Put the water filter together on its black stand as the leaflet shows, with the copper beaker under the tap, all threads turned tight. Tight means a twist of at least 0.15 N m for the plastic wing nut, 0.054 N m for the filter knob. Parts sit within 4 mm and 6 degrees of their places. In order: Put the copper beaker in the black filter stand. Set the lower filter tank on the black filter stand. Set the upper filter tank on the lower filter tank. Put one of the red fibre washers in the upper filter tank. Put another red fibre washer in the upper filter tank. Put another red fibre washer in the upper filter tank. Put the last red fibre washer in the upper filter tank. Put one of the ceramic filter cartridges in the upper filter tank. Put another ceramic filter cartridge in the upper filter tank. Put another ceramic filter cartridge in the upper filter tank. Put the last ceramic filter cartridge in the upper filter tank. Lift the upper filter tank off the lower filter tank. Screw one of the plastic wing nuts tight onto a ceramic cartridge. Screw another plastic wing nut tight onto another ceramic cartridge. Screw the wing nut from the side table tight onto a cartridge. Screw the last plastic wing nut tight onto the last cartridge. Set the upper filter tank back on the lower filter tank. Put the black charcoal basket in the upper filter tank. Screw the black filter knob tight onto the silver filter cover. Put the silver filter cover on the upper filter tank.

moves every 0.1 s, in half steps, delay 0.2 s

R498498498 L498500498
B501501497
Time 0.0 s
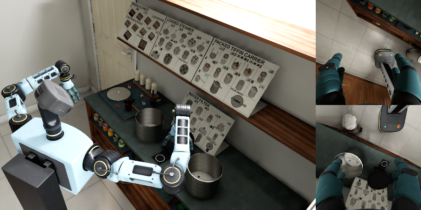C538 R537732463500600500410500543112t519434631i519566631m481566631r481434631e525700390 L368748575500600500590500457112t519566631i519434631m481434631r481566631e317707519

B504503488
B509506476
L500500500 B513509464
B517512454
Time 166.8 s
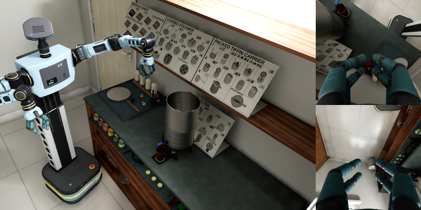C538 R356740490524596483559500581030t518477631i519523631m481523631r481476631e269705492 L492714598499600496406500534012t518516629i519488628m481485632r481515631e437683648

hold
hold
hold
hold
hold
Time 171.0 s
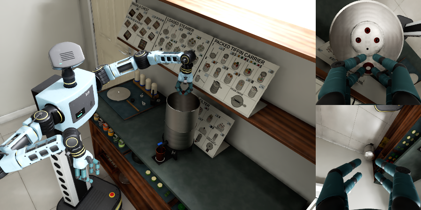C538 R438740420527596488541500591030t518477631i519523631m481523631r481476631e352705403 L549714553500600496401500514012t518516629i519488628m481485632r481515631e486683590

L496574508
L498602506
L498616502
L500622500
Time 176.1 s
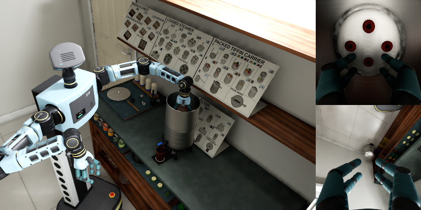C538 R438740420527596488541500591030t518477631i519523631m481523631r481476631e352705403 L551751553500600496401500514055t518536631i519465631m481465631r481535631e487697599

L488360510502502500500
L475370517502504500500
L451400537504510500500
L426432556508516500500e468478565
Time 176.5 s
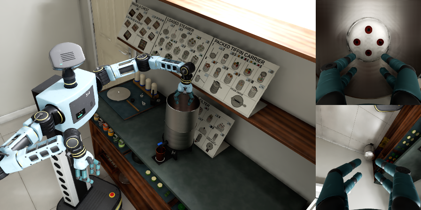C538 R438740420527596488541500591030t518477631i519523631m481523631r481476631e352705403 L550728553500600496401500514055t518536631i519465631m481464631r481536631e486689595

L406466575510522498500e455496599
L391488587510524498500
L387512589512526498500
L389530587512526498500
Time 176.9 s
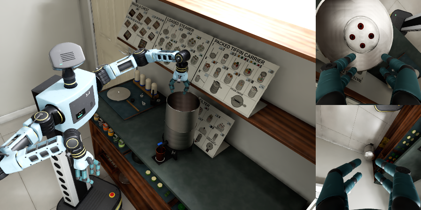C538 R438740419527596488541500591030t518477631i519523631m481523631r481476631e352705403 L540714560501600499402501522055t518536631i519465631m481464631r481536631e481684604

L400552577512526498500
L412568566510524500500
L435564548508520500500
L455552533506514500500
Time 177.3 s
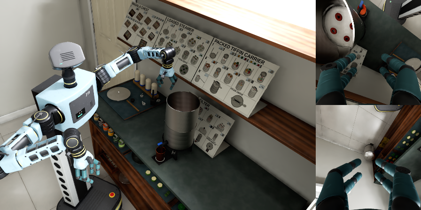C538 R438740420527596488541500591030t518477631i519523631m481523631r481476631e352705403 L522717575504600505407502536055t518536631i519465631m481464631r481536631e471692623

L473530517
hold
L494504502
hold
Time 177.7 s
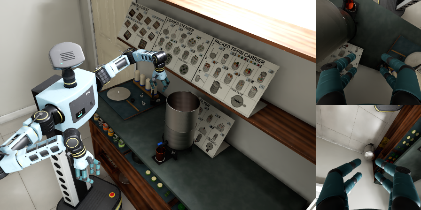C538 R438740420527596488541500591030t518477631i519523631m481523631r481476631e352705403 L513726582506599509411501545055t518536631i519465631m481464631r481536631e464699631

hold
hold
B499500504
B495502517
B489504535
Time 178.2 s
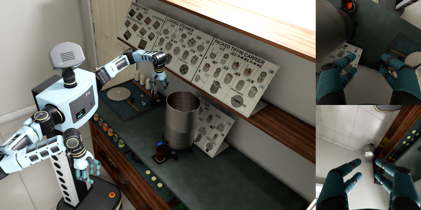C538 R438740420527596488541500591030t518477631i519523631m481523631r481476631e352705403 L513727582505599509411500545055t518536631i519465631m481464631r481536631e463699631

B483505551
B480506560
B479506562
B482506555
